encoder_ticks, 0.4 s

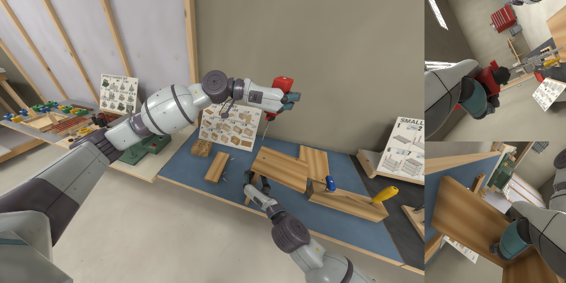R joints 40 39 -51 122 -32 -21 -22, 664 -8 932, 100 3 1, -3 100 0, 11, tips 20 40 153, 27 72 155, 5 72 154. L joints 87 44 -52 112 -56 32 55, 710 -48 1276, 71 -71 -7, 70 71 -9, 0, tips 13 -55 141, 27 -38 131, 8 -43 97. Torso joints 474. Base. Head 22 38. Camera 199 31 1448, 73 29 -62, 37 -93 0
2508,2496,1471,3434,1681,1805,1800,11,20,40,153,27,72,155,5,72,154,3032,2546,1457,3320,1414,2415,2673,0,13,-55,141,27,-38,131,8,-43,97,474,0,0,2048,2294,2482

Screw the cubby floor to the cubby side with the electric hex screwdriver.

2510,2498,1468,3434,1683,1807,1799,0,24,78,137,29,44,141,6,59,147,3071,2590,1509,3327,1469,2457,2707,0,18,-76,132,27,-35,128,9,-39,93,474,0,0,2048,2294,2482
